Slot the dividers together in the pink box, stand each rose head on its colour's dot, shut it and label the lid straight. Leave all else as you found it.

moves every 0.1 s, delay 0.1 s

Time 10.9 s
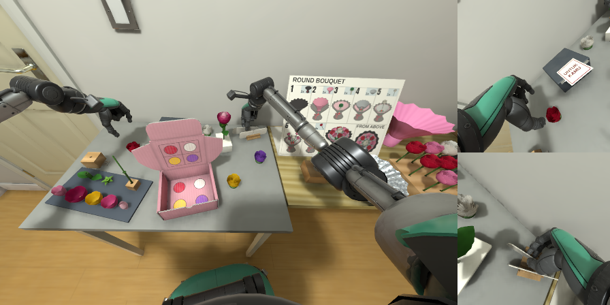C549 R525613389504597477486524596004t515537624i524556625m506556625r490540566l479539559e567567302 L408589357502600508481508402040t515491625i515416625m506456574r490460566l479461560e385546247

Rt500504500m500496500
Rt500502499i500499499m500500499
Rt500504498i499499499m500500499r500500498l500500498
Rr500500497
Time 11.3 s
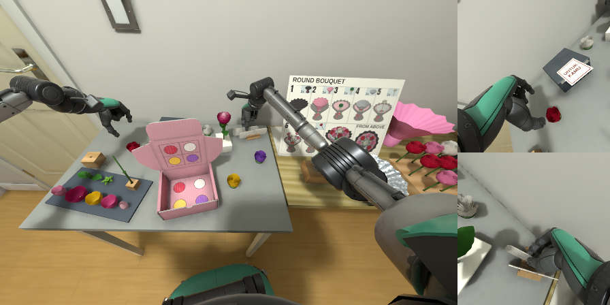C549 R525613389504597477486524596000t515538625i524552625m506554625r490540566l479539559e567567302 L408589357502600508481508402040t515491625i515416625m506456574r490460566l479461560e385546247

Rt501506499i499497500m500496500l501500497
Rt501505499i500496499m500496499r500500497l501501498
R500498500
R500494500
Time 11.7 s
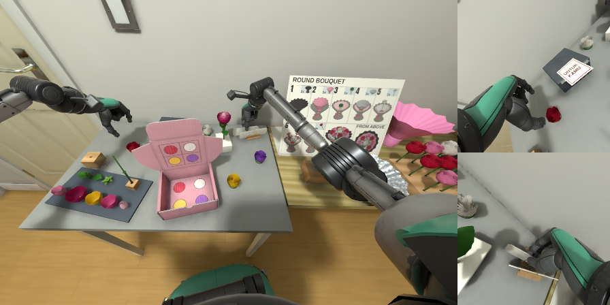C549 R525613389504597477486524596000t515539624i524552626m506553625r490540562l479540556e567567302 L408589357502600508481508402040t515491625i515416625m506456574r490460566l479461560e385546247

R500491500
R500491500r500501499l500500499
R500493499
hold
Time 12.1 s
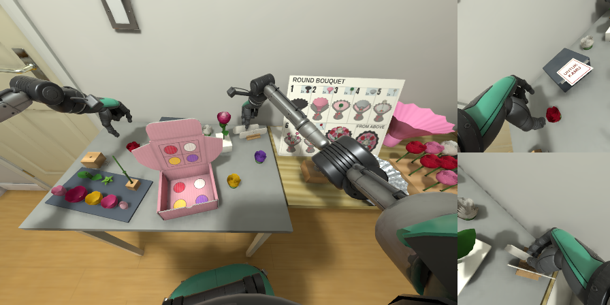C549 R525610389504597477486524596000t515539624i524552626m506553625r490541561l479540555e567567302 L408589357502600508481508402040t515491625i515416625m506456574r490460566l479461560e385546247

hold
hold
R500492500t501509497i498496498m499496498
R500484500501502500500t502514495i498494497m499494497r499501498l500501499
R501478499502508499500t502515494i498493497m499493496l500501498
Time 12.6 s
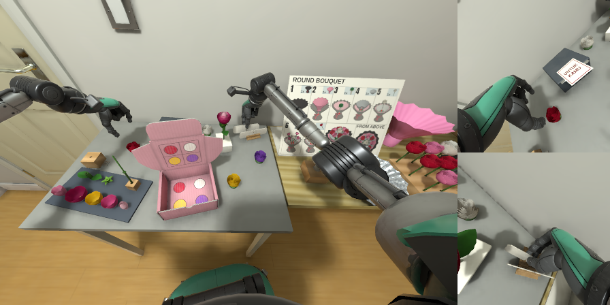C549 R525607389504597477486524596000t515539624i524552625m506553625r490541561l479540555e567566303 L408589357502600508481508402040t515491625i515416625m506456574r490460566l479461560e385546247

R502480498503513498500t502515495r500501497
R503483498504516498500l500501498e505497501
R504487497504518498500t501514495i498492497r500501498l500501498
R504490497504519498500
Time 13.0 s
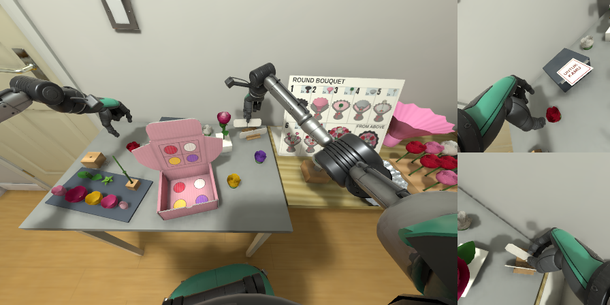C549 R526600388502598481505519598000t515540624i524552625m506552625r490542558l478542552e569565303 L408589357502600508481508402040t515491625i515416625m506456574r490460566l479461560e385546247

R504492496503518499500
R504494496503518498500
R505494496504518498500
R504495496504518498500
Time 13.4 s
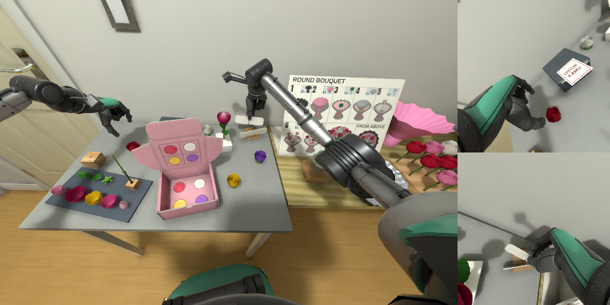C549 R527597387500599486531513594000t515540624i524552625m506552625r490543557l478542551e569566302 L408589357502600508481508402040t515491625i515416625m506456574r490460566l479461560e385546247

R504496497504518498500
R504498497504518497500
R504498497504518497500
R504499496504518498500
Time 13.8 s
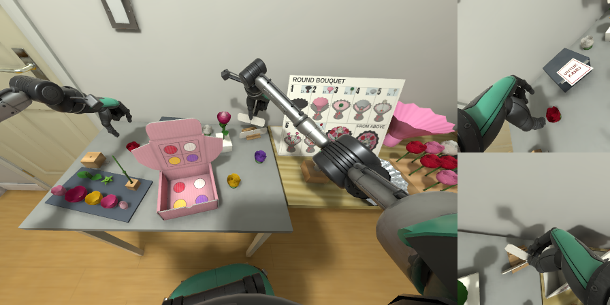C549 R529596386500600491551507585000t515540624i525552625m506552625r490543557l478542551e567566303 L408589357502600508481508402040t515491625i515416625m506456574r490460566l479461560e385546247

R504500496504518498500
R504501496504518498500
R504502496504518498500
R505503497504519498500
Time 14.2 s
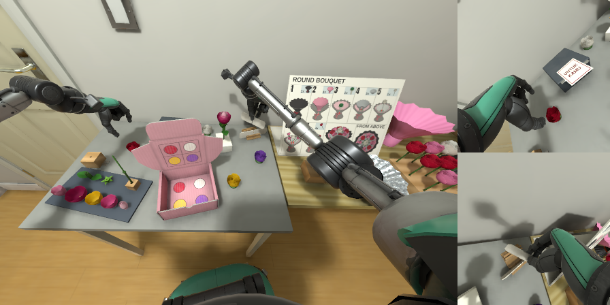C549 R531596385501600498574500567000t515540624i524552625m506552625r490543557l478542551e563567303 L408589357502600508481508402040t515491625i515416625m506456574r490460566l479461560e385546247

R505505496504518498500
R504506497504518498500e489497502
R503507497503518498500
R503507498503516498500
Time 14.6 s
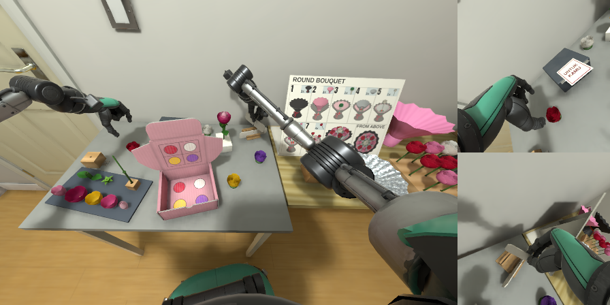C549 R533598384504600502587496549000t515540624i524552625m506552625r490543557l478542551e560567303 L408589357502600508481508402040t515491625i515416625m506456574r490460566l479461560e385546247

R502508498503513498500
R501506499502510498500
R500503500502507499500
R500502500
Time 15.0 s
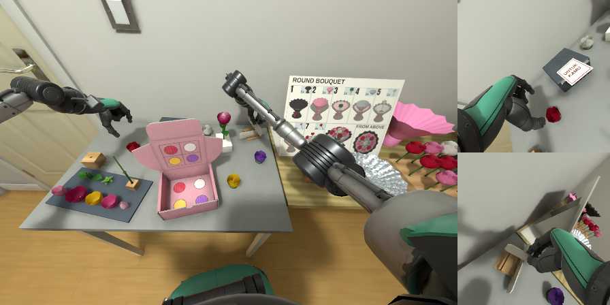C549 R534601383508600505595491529000t515540624i524552625m506552625r490543557l478542551e554566303 L408590357502600508481508402040t515491625i515416625m506456574r490460566l479461560e385546247

hold
hold
R500499500
hold
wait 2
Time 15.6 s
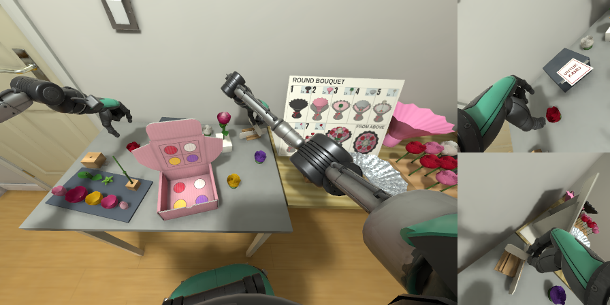C549 R534602383508600506596491528000t515540624i524552625m506552625r490543557l478542551e554567303 L408590357502600508481508402040t515491625i515416625m506456574r490460566l479461560e385546247

R500499500i497491497r500501499
hold
hold
hold
R500503497
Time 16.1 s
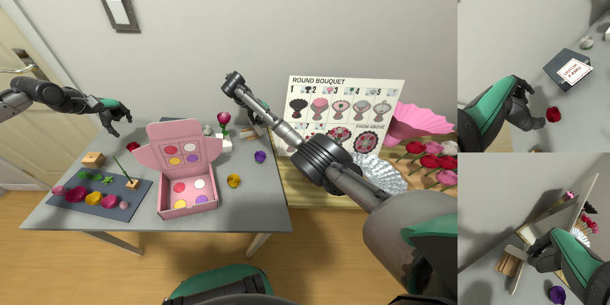C549 R533601383508600506596491528000t515540624i524551626m506552625r490543556l478542551e554566303 L408590357502600508481508402040t515491625i515416625m506456574r490460566l479461560e385546247

R500507496501501499500
R500509497
R500508499
R500508500
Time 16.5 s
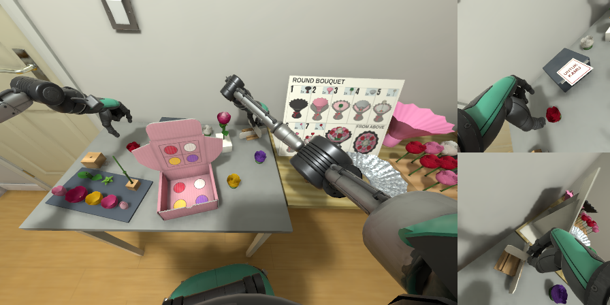C549 R533604382509599507596490527000t515540624i524551626m506552625r490543556l478542551e554568303 L408590357502600508481508402040t515491625i515416625m506456574r490460566l479461560e385546247

R500509499
R500510499
R500511499
R500509500
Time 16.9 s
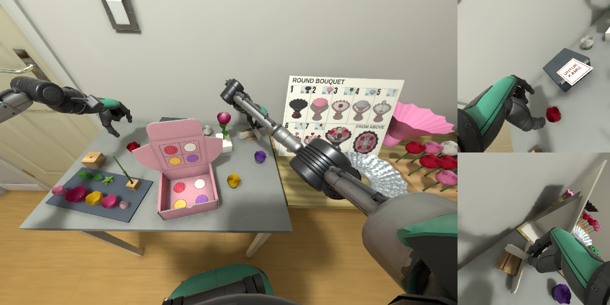C549 R533607383509599507596490527000t515540624i524551626m506552625r490543556l478542551e554569302 L408589357502600508481509402040t515491625i515416625m506456574r490460566l479461560e385546247

hold
R500504500
hold
R500502499t502516495i497491496m500493497
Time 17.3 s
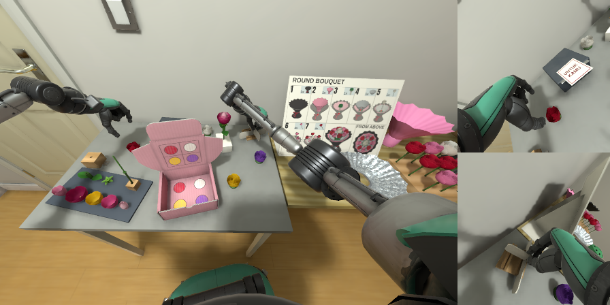C549 R533608383509599507596490527000t515540624i524551626m506552625r490543556l478542551e553569302 L408590357502600508481508402040t515491625i515416625m506456574r490460566l479461560e385546247

R500495499t502517494i497490496
R500488500
R500483500m500492496
R500484499
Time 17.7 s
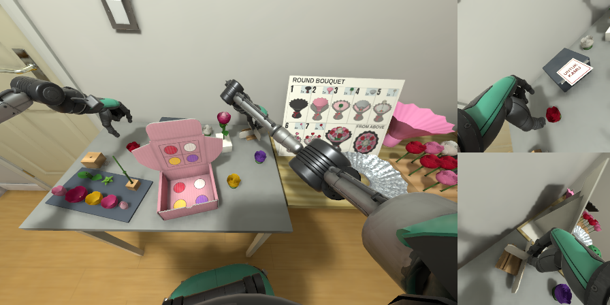C549 R533606382509599507596490527000t515540624i523551626m506553625r490543556l478542551e554569302 L408590357502600508481508402040t515491625i515416625m506456574r490460566l479461560e385546247

R500490499
R500496500
hold
hold
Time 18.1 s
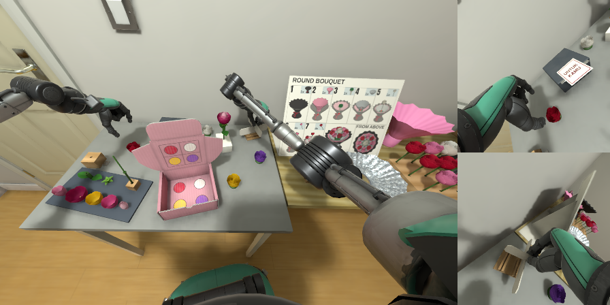C549 R533602382509599507596490527000t515540624i524551626m507553625r490543556l478542551e554568303 L408589357502600508481508402040t515491625i515416625m506456574r490460566l479461560e385546247

hold
R500496498500496500500 L497494497501503502500t500499500i500501500
R500492497499492499500 L494490495502506504500
R500486492499486499500 L492487493503510507500
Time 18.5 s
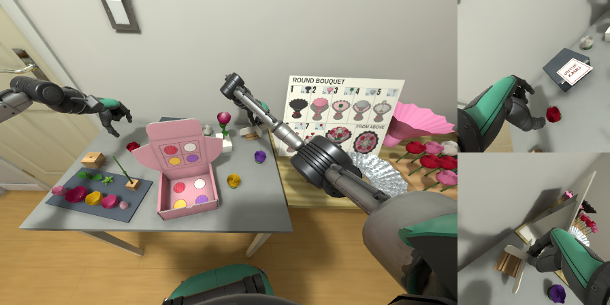C549 R533601382508599507595490530000t515540624i524551626m507553625r490543556l478542551e556568302 L407588356500600509478509403039t515490625i515416625m506456574r490460566l479461560e384546246

R498481487499483499500 L492490493505513509500
R498476483499481499500e537493500 L492493494506514510500
R497474479498480499500e543480503 L493497495507514510500
R498473476497480499500e543475502 L495501496507514510500
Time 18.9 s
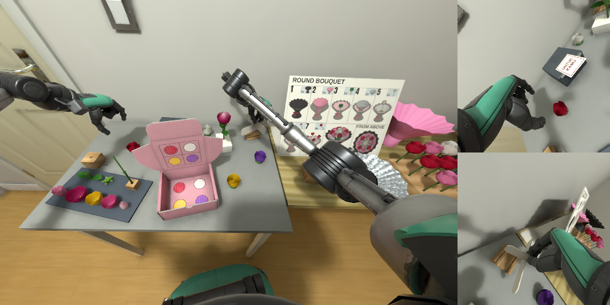C549 R533594378508599508586489549000t515540624i524551626m507553625r490543556l478542551e565569302 L404585354491598515463511408038t515490625i515417625m506456574r490460566l479461560e382545243

R497473473497480500500e536479499 L496505496506514510500
R497473472497481500500e531483497 L497508497506514510500
R496473472497481500500t503517494e526487496 L498510499507514511500
R495472473498480500500e522489495 L501513500507514511500
